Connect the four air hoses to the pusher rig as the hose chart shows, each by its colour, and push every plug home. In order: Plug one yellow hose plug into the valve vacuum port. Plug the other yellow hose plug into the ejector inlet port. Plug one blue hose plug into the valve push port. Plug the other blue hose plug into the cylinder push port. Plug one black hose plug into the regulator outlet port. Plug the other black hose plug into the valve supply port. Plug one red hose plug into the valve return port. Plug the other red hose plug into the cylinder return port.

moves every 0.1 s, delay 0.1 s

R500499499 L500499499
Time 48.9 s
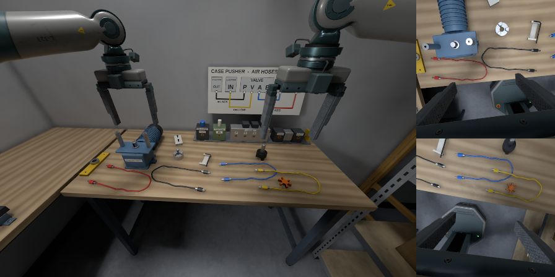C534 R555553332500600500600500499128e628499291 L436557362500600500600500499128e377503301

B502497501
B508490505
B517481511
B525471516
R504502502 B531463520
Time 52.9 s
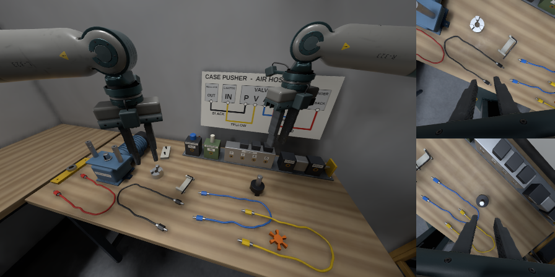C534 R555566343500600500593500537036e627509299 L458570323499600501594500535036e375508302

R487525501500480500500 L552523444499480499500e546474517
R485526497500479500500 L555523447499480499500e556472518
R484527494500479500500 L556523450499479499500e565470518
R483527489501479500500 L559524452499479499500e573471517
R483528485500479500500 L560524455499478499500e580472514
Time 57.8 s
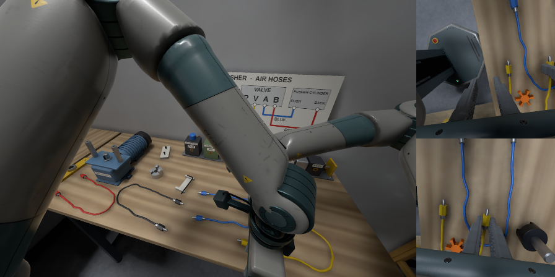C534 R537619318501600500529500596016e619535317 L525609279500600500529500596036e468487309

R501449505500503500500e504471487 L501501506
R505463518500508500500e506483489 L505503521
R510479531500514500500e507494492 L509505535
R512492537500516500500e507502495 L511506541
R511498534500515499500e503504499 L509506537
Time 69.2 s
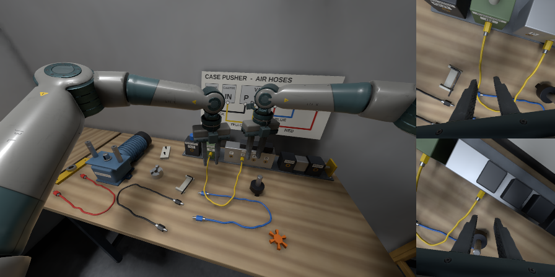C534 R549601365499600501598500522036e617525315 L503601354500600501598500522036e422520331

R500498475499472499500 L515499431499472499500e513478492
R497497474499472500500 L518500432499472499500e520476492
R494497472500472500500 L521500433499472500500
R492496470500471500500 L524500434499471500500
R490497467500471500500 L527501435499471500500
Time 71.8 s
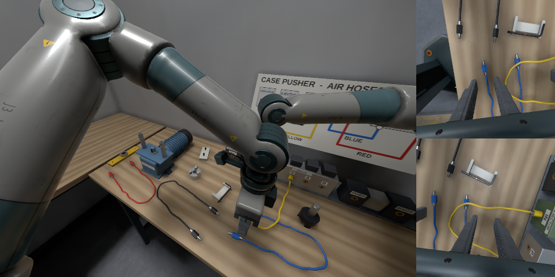C534 R542601335500600500542500591036e624526311 L525603298501600500543500590036e454496319

hold
hold
hold
hold
hold
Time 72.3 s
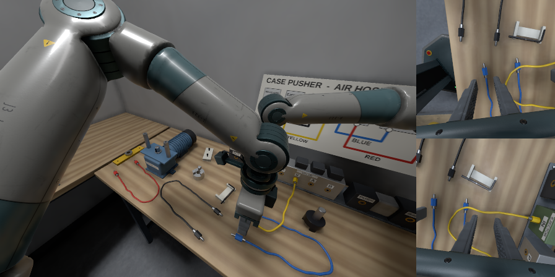C534 R542601335500600500542500591036e623526312 L525603299500600500543500590036e453496320

hold
hold
hold
hold
hold
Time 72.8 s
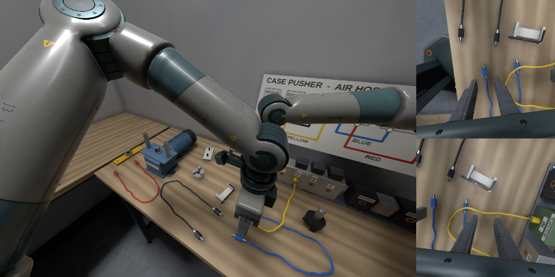C534 R542601335500600500542500591036e623526312 L525603299500600500543500590036e453496320

L499510498500500500492
L500522497
L500534497500499500500
L501540497
L500542498
L499540498e519521508
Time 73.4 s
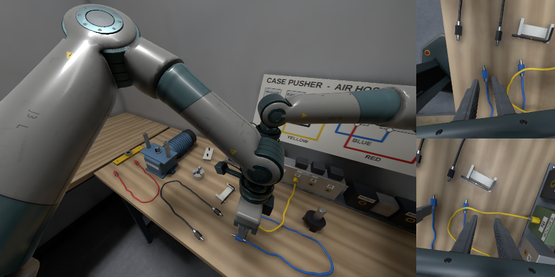C534 R542601335500600500542500591036e623526312 L525615298500600500542500591028e459503323

L499533498
L499524498
L499514498
L499506499
hold
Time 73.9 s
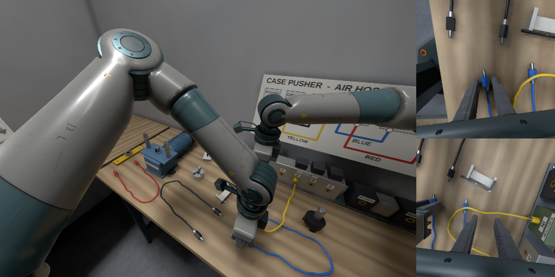C534 R542601335500600500542500591036e623526312 L525626298500600500542500591028e463508325

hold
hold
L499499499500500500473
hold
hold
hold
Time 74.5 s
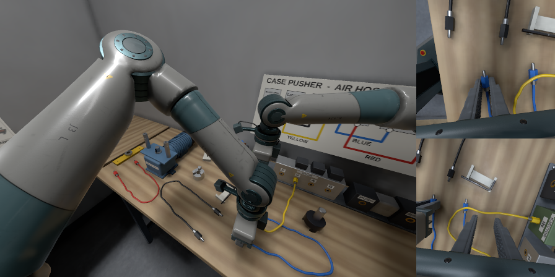C534 R542601335500600500542500591036e623526312 L525627298500600500542500591016e463508325

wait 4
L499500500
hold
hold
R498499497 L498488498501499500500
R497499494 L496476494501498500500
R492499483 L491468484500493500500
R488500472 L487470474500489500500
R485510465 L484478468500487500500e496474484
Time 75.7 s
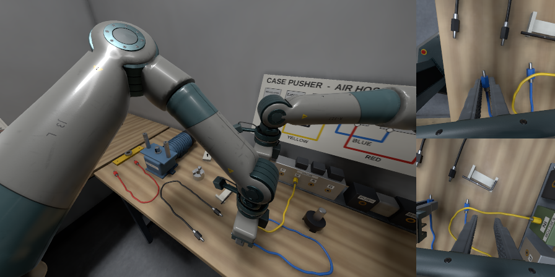C534 R541601333500600500542500591036e622526312 L524621296500600500540500592017e461504323

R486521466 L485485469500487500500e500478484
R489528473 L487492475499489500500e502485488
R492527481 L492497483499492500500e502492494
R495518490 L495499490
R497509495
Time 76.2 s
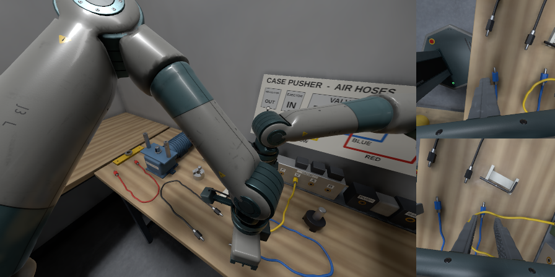C534 R536609322500600500542500591036e619528315 L519615286500600500524500597000e461494317

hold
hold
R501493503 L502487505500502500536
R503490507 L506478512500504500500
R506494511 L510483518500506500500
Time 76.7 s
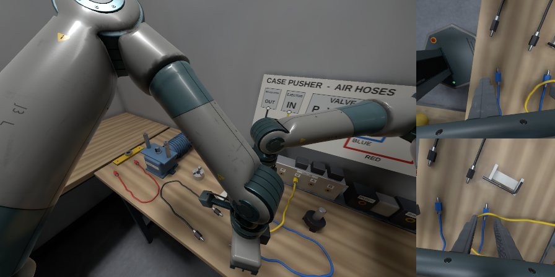C534 R536611321500600500542500591036e619529316 L519614285500600500523500597000e461494317

R506503511 L511498519500507500500
R505507509 L508506514500506500500
hold
hold
L499499500
